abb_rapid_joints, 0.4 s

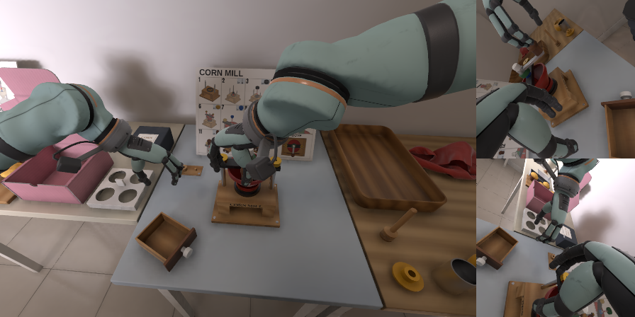R joints 142 54 -108 120 -93 41 -145, 426 17 238, 0 0 -100, 63 77 0, 47, tips 13 10 104, 20 69 106, 5 69 105. L joints 67 71 -41 111 131 -83 -4, 469 175 165, 0 1 -100, -18 98 1, 43, tips 12 -11 104, 20 -67 105, 5 -67 105. Torso joints 197. Base. Camera 179 2 502, 73 1 -68, 1 -100 0
T_ROB_R: MoveAbsJ [141.6,54.0,-107.7,119.9,-93.1,41.0,-144.6], vmax, fine, tool0;
T_ROB_R: g_MoveTo 47.0;
T_ROB_R: Set_thumb [12.7,9.7,104.3];
T_ROB_R: Set_index [20.3,69.2,105.8];
T_ROB_R: Set_middle [5.2,69.4,105.2];
T_ROB_L: MoveAbsJ [67.4,71.5,-40.7,111.0,130.8,-83.3,-3.7], vmax, fine, tool0;
T_ROB_L: g_MoveTo 43.1;
T_ROB_L: Set_thumb [12.3,-11.3,104.4];
T_ROB_L: Set_index [20.5,-66.9,105.3];
T_ROB_L: Set_middle [5.2,-67.2,105.0];
Set_torso [197.1];
Set_base [0.0,0.0,0.0];

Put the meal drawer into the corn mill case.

T_ROB_R: MoveAbsJ [136.8,38.9,-105.7,117.2,-105.2,34.7,-131.3], vmax, fine, tool0;
T_ROB_R: Set_thumb [12.9,9.8,104.4];
T_ROB_R: Set_index [20.1,68.6,106.0];
T_ROB_R: Set_middle [5.5,68.8,105.3];
T_ROB_L: MoveAbsJ [72.7,73.2,-42.1,105.3,126.3,-82.1,7.9], vmax, fine, tool0;
T_ROB_L: g_MoveTo 43.7;
T_ROB_L: Set_thumb [12.4,-10.5,104.4];
T_ROB_L: Set_index [20.4,-67.1,105.3];
T_ROB_L: Set_middle [5.1,-67.3,104.9];
Set_base [0.0,0.1,0.0];
